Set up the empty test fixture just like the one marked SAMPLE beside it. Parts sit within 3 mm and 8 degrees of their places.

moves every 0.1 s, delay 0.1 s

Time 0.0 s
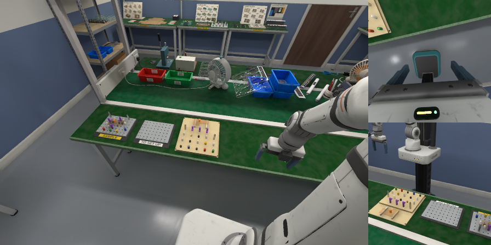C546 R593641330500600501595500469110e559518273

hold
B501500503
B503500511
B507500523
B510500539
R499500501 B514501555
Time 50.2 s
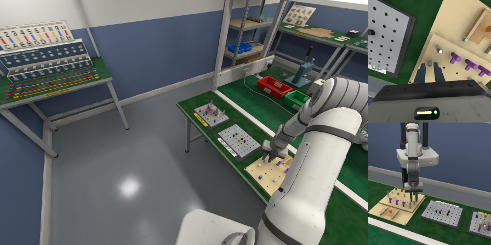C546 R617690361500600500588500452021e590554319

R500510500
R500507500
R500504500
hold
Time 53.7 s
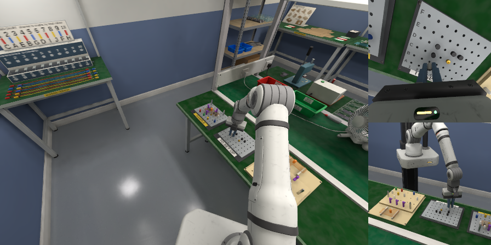C546 R579690407500600500588500452011e565569339

hold
R500500500
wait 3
R500501500
R500502500
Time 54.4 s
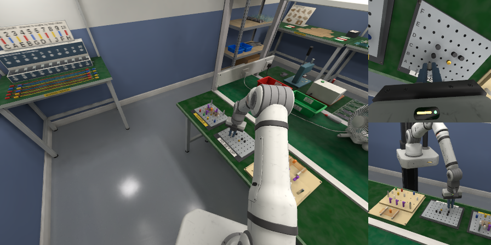C546 R579690407500600500588500452011e565569339

R500504500
R500505500
R500506500
R500506500
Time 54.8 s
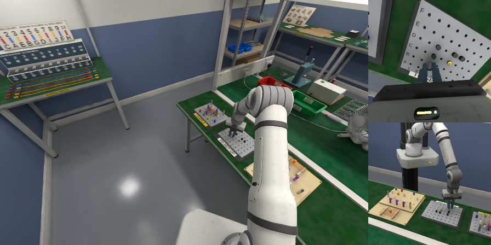C546 R579692407500600500588500452011e565570340

R500505500
R500504500
hold
hold
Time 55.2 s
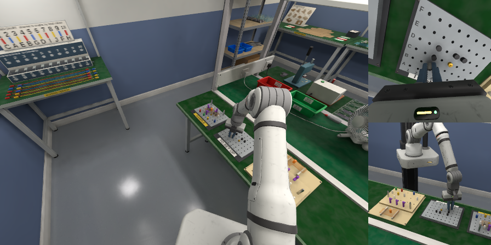C546 R579694407500600500588500452011e565571341

hold
R500500500500500500510
R500500500500500500505
hold
hold
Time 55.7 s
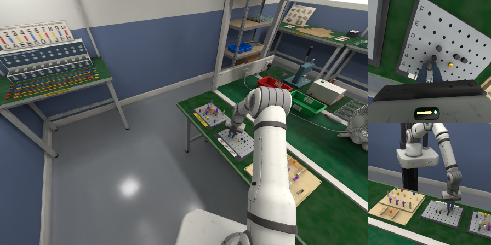C546 R579694407500600500588500452016e565572341

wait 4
R500497500
R500493500
R500488499
R500485499
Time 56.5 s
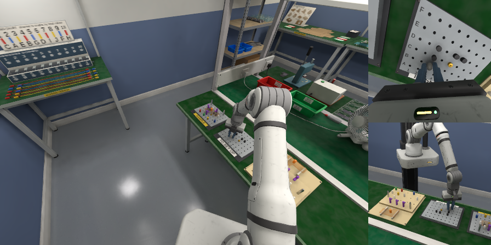C546 R579692407500600500588500452016e565570340

R500484500
R500485499
R503489493
R507493486
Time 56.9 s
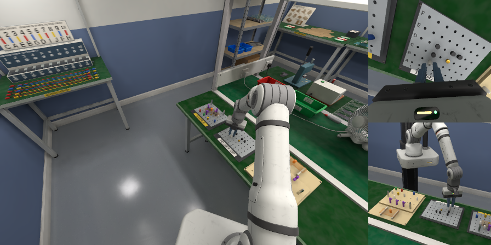C546 R579686407500600500588500452016e565566338

R514497475
R519499465500500500505
R523499458
R524499456
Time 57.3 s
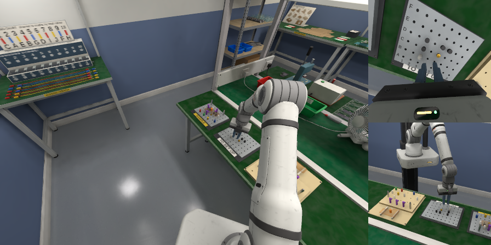C546 R585685396500600500588501452016e569559332

R524500455
R524500455
R524500454
R524500455
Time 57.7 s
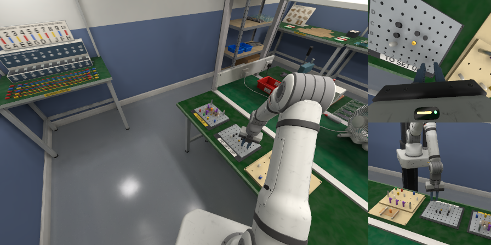C546 R594685378500600501588501452021e575551324

R524500456
R523500458
R519501465
R514503474
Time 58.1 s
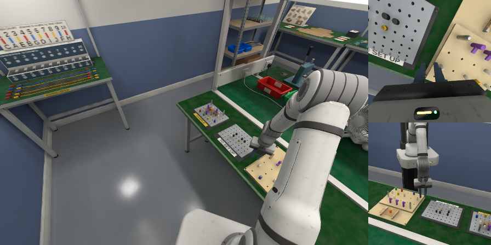C546 R604685360500600501588500452021e582547317

R508505485
R504506493
R501504498
R500503499
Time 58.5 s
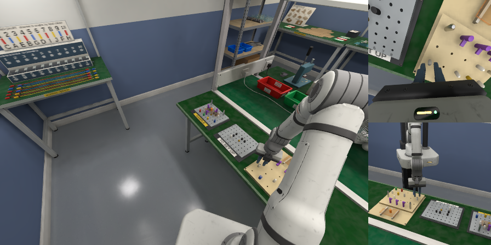C546 R607687355500600500588500452021e584547316

hold
hold
hold
R499501500
R499503500
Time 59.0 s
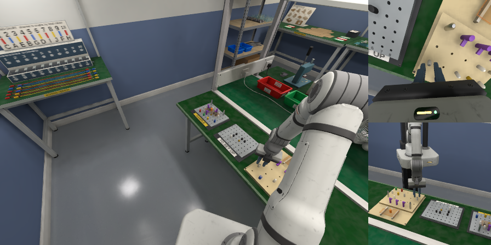C546 R607688355500600500588500452021e584548316

R500507500
R500510500
R500511500
R500510500
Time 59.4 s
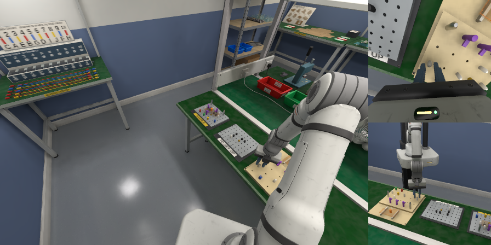C546 R607691355500600500588500452021e585550318

R500507500
R500504500
hold
R500501500
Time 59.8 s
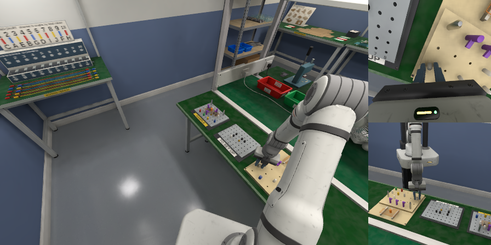C546 R607694355500600500588500452021e586552320

R500500500500500500479
hold
hold
hold
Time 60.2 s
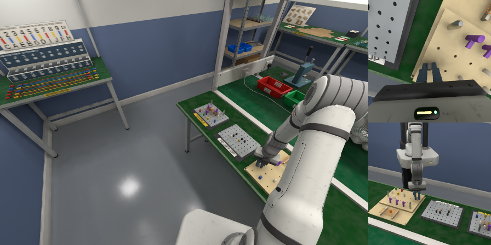C546 R607694355500600500588500452012e586552320

hold
hold
R500497500
R500494500
R500489500
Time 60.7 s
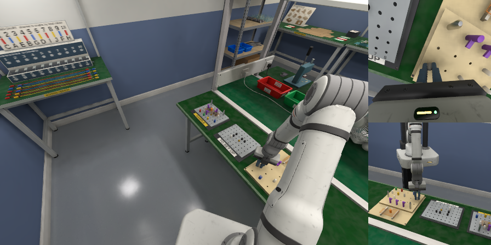C546 R607693355500600500588500452011e586551319

R500485502
R499484508
R497486516
R494490530
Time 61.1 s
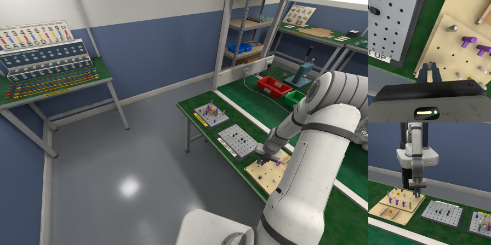C546 R606687358500600500588500452011e583548318

R492494541
R491498549
R491500552
R490500553
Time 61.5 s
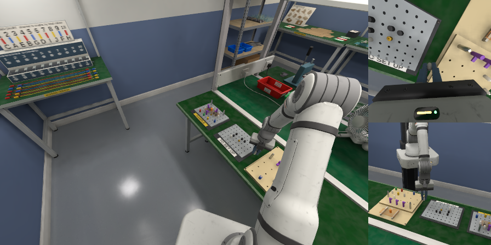C546 R603686373500600500588500452011e580551322

R490500553
R490500554
R490500554
R490501552
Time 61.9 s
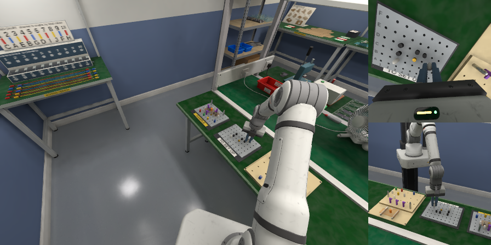C546 R599686398500600500588500452011e576564334

R491503549
R492505541
R494507531
R497508518
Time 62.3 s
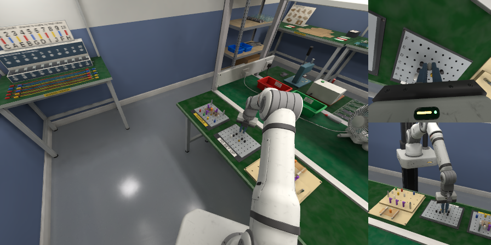C546 R596687415500600500588500452011e573577341

R499507508
R500505502
R500503500
hold
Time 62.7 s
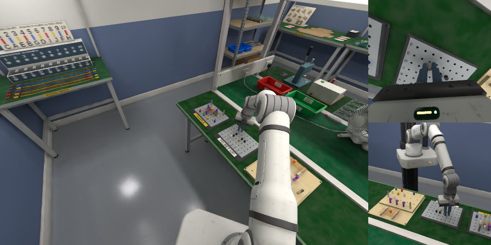C546 R595690417500600500588500452011e573580342

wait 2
R500500500
R500501500
R500503500
R500505500
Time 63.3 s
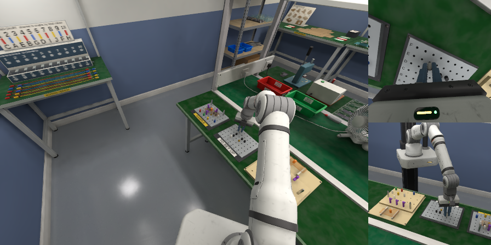C546 R595690417500600500588500452011e573581343

R500506500
R500506500
R500505500
R500505500
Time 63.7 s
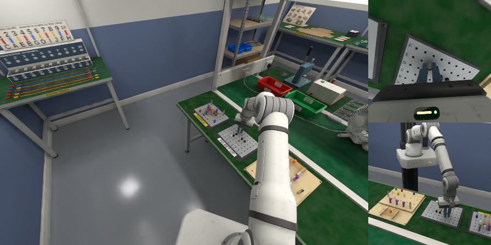C546 R595693417500600500588500452011e574582343

R500504500
hold
hold
R500501499500500500510
R500501499500500500505
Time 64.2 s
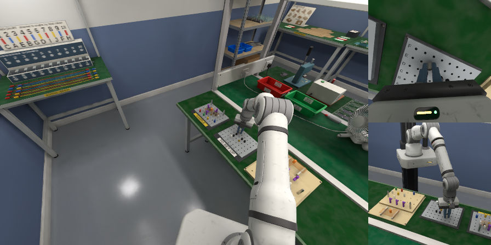C546 R595694417500600500588500452011e574583343

hold
hold
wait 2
R500497500
R500493500
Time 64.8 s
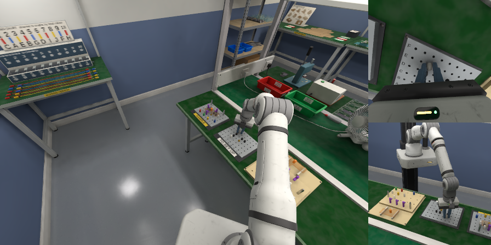C546 R595694417500600500588500452016e574583343

R500488500
R500485500
R500484500
R500485498
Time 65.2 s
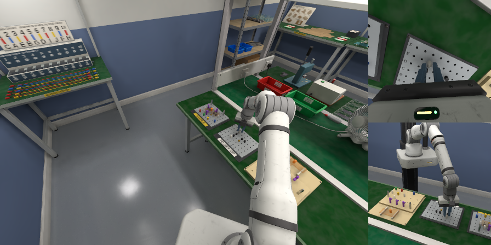C546 R595689417500600500588500452016e573579342

R502489492
R505493484
R509497470
R512499459500500500505
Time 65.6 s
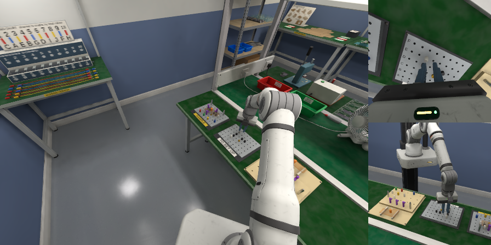C546 R597686411500600500588500452016e574572339

R514499451
R515499447
R515499446
R516499446
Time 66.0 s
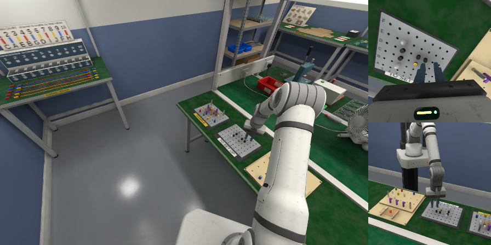C546 R603686390500600501588500452021e579560330

R516500447
R516500447
R515500446
R515499446
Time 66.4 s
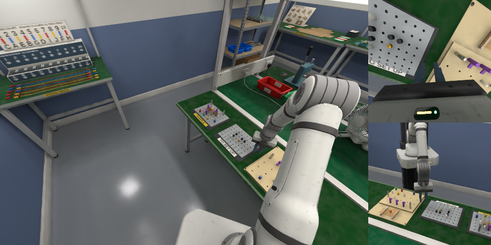C546 R610686369500600501588500452021e584551321

R515499446
R516499447
R515500448
R514501450
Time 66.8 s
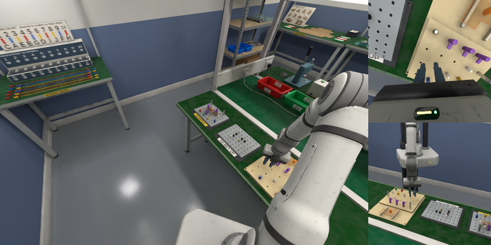C546 R616685347500600501588500452021e589545311

R512502458
R509503469
R505504483
R502505492
